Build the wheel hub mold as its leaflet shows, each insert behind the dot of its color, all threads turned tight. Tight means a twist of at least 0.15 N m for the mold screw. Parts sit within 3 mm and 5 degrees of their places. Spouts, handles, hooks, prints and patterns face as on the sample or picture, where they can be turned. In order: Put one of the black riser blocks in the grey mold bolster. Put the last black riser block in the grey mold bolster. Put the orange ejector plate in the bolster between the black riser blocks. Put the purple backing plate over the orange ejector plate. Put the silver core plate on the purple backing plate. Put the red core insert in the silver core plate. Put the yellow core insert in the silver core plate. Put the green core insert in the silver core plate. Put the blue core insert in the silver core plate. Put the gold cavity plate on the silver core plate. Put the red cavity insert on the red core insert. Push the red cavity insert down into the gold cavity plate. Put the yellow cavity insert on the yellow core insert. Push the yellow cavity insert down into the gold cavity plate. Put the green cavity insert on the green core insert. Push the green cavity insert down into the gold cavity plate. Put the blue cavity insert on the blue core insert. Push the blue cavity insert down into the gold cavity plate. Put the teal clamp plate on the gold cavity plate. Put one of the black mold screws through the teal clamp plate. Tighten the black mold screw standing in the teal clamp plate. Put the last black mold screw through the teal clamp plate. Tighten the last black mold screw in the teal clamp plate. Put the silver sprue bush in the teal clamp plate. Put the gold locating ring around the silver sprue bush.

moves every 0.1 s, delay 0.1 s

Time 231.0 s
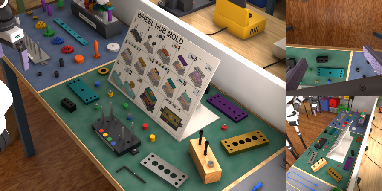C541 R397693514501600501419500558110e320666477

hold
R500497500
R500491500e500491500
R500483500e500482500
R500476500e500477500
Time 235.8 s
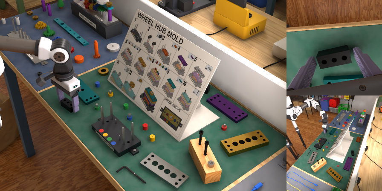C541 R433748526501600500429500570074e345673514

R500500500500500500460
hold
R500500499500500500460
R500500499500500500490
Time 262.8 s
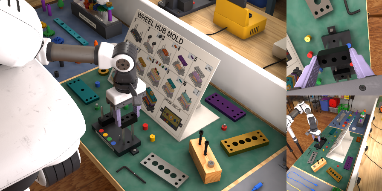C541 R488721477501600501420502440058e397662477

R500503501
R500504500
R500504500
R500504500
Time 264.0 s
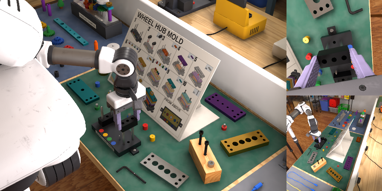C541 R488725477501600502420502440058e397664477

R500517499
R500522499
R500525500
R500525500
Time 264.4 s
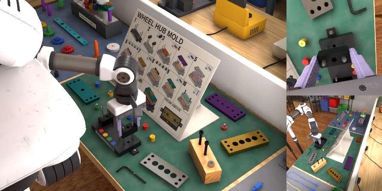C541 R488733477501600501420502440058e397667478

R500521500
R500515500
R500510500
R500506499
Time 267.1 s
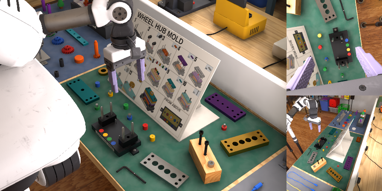C541 R490686479508599490420501439082e398653474

R525478539495500497500
R527489543496500498500
R529496545497499498500
R529500545498499498500
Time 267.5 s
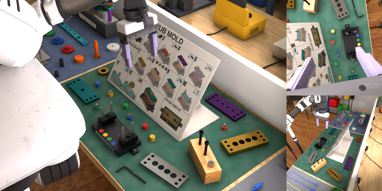C541 R501677496512598484421499439082e410650480

R529501546498500497500
R529502545498500497500e539502512
R527502542498499498500
R524501537498499498500
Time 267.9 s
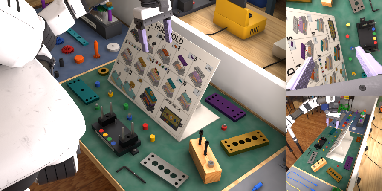C541 R513677515515597480421500439082e427652487

R517501527
R510502517
R505501508
hold
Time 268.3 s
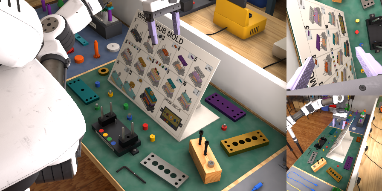C541 R519677525517596478421500438082e439653489

R500501501500500500500
hold
R500500500
hold
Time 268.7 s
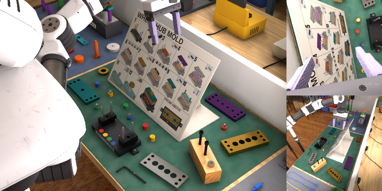C541 R519677525517596478421500438082e440653489

B502503500
B507509500
B512516500
B516521500
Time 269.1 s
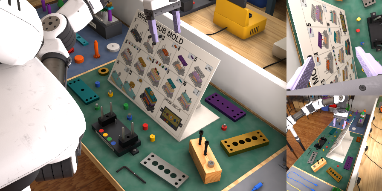C541 R519676527517596479421500438082e440653491

B519526500
B523531500
B526536500
B529539500
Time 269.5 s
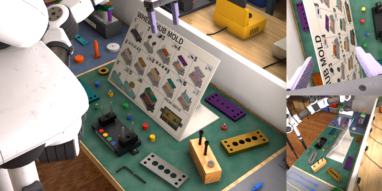C541 R519677542517596478421500438082e440653504

B530541500
B531542500
B531542500
B531541500
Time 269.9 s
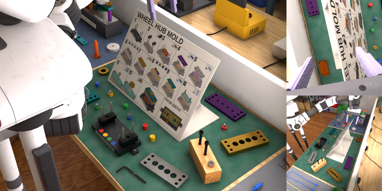C541 R519677564517596478421500438082e439653526

B530540500
B528538500
B526535500
B522530500
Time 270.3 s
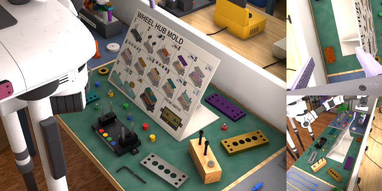C541 R519677585517596478421500438082e439653547

B519525500
B515520500
B511514500
B505508500
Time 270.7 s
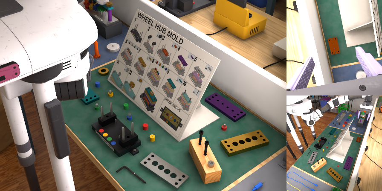C541 R519677598517596478421500438082e439653561

hold
hold
hold
hold
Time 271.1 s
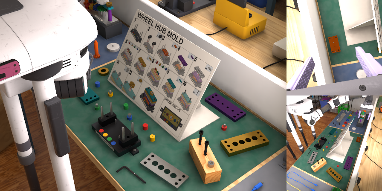C541 R518677599517596478421500438082e439653563

hold
hold
hold
R500506500
R500514500
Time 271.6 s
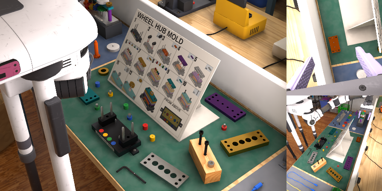C541 R518677599517596478421500438082e439653563

R500528500
R501539500
R501548499
R501552499
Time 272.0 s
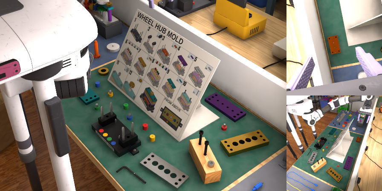C541 R519690599517596478421500438082e435661565

R501554499
R501554500
R500554500
R500553499
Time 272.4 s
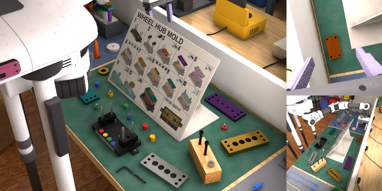C541 R519710599517596478421500438082e432670567

R501550499
R501544500501500499500
R500532500
R500519500
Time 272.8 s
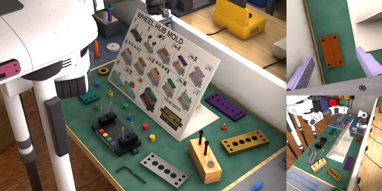C541 R519732599517596478421500439082e430681567

R500508500
R500503500
hold
hold
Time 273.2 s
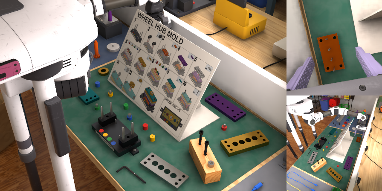C541 R519737599517596479421501439082e430683567

R500505500
R499511500
R499520500
R498524500
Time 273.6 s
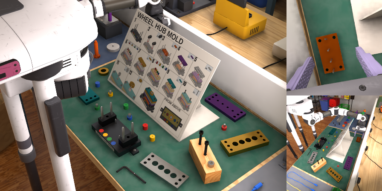C541 R519740599517596479421501438082e429685567

R499522499
R499515499
R500508500
hold
